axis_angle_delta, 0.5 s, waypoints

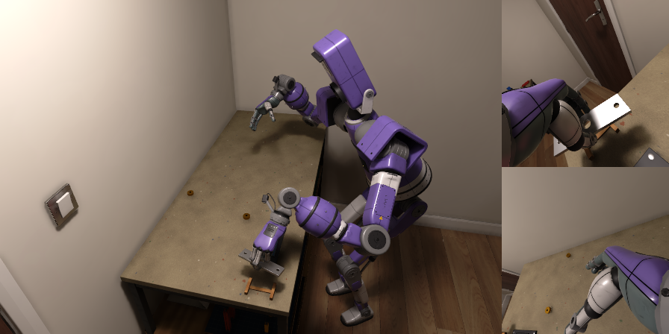R 393 -296 267, 30 81 -51, 73 -54 -42, 96, tips 15 -12 123, 21 106 124, 4 106 125, -13 107 122. L 574 331 103, 16 7 -99, -72 -67 -16, 34, tips 15 -22 124, 23 -71 125, 6 -71 125, -10 -42 56. Base. Camera 744 1070 975, -17 -81 -56, -97 24 -5

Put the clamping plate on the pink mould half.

right position: 0.0 0.0 0.0
left position: -2.4 -5.2 4.3; rotation: 0.20 -0.26 -0.95 29.0; gripper: 2.0; thumb: 0.3 -3.3 -1.1; index: -0.2 1.7 -0.4; middle: -0.1 1.5 -0.5; ring: 0.0 0.0 0.0
base: 0.0 0.0 0.0
